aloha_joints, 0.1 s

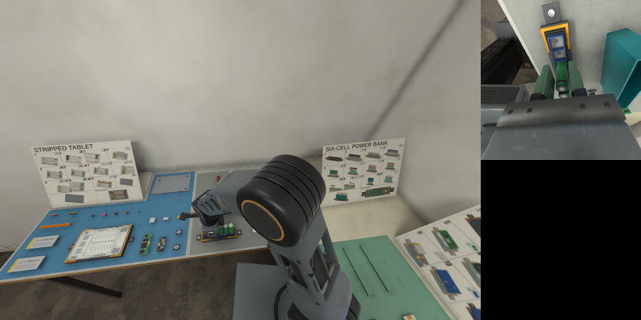R joints -53 24 122 0 34 132, 287 301 888, 0 0 -100, 98 20 0, 27. Torso joints 498. Base. Camera 22 173 1530, 72 6 -69, 8 -100 0
[-0.927, 0.412, 2.134, -0.007, 0.598, 2.306, 0.29, 0.498, 0.000, 0.000, 0.000]

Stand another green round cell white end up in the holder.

[-0.926, 0.360, 2.130, -0.007, 0.652, 2.305, 0.32, 0.498, 0.000, 0.000, 0.000]
